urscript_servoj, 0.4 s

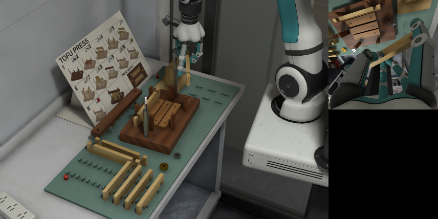R joints 28 14 116 2 51 131, 461 -208 1017, -1 3 -100, -94 -34 0, 8, tips 0 -12 146, 90 -29 145, 6 10 146, -6 10 146, -93 -31 143. Torso joints 701. Base. Camera 10 1234 1960, 28 -74 -61, -94 -35 0
servoj([0.4923, 0.2445, 2.0332, 0.0286, 0.8850, 2.2795])
rq_move(243)
set_thumb([0.000, -0.012, 0.146])
set_index([0.090, -0.029, 0.145])
set_middle([0.006, 0.010, 0.146])
set_ring([-0.006, 0.010, 0.146])
set_little([-0.093, -0.031, 0.143])
set_torso([0.701])
set_base([0.000, 0.000, 0.0000])

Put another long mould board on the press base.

servoj([0.3172, 0.1851, 2.1069, 0.0652, 0.8614, 2.8109])
rq_move(247)
set_thumb([0.000, 0.013, 0.128])
set_middle([-0.003, -0.009, 0.133])
set_ring([0.003, -0.009, 0.132])
set_little([-0.090, -0.029, 0.145])
